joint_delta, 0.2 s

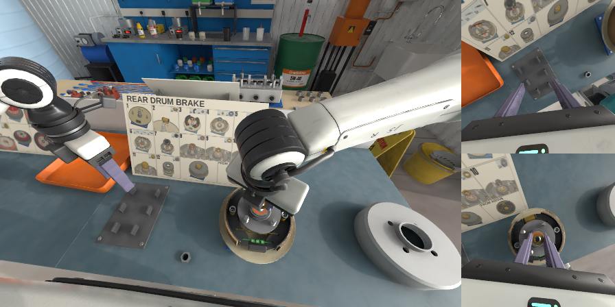R joints 109 15 -99 125 -88 88 -42, 335 -52 173, 24 -13 -96, -49 -87 0, 30. L joints 105 79 -97 125 97 -95 23, 349 341 182, 0 0 -100, -39 -92 0, 74. Torso joints 369. Base. Head 6 47. Camera 149 9 538, 68 7 -73, 11 -99 0

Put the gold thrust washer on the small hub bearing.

R495499494501492497504470
